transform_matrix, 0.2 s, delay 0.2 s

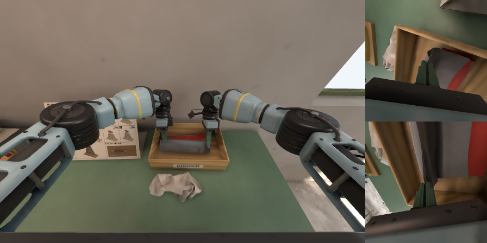R 527 -123 110, -39 0 -92, 92 3 -39, 3. L 535 88 112, -39 -2 -92, 92 2 -39, 3. Base. Head 0 43. Camera 159 0 588, 73 0 -68, 0 -100 0
right matrix: -0.025 0.920 -0.392 0.527 1.000 0.026 -0.004 -0.123 0.006 -0.392 -0.920 0.110; gripper: 0.003
left matrix: -0.025 0.920 -0.391 0.535 1.000 0.020 -0.016 0.088 -0.007 -0.391 -0.920 0.112; gripper: 0.003
base: 0.000 0.000 0.000
head: -0.001 0.752

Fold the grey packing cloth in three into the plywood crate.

right matrix: -0.026 0.956 -0.292 0.564 1.000 0.027 -0.003 -0.122 0.005 -0.292 -0.957 0.104; gripper: 0.005
left matrix: -0.018 0.958 -0.288 0.572 1.000 0.015 -0.013 0.089 -0.008 -0.288 -0.958 0.107; gripper: 0.005
head: -0.001 0.749
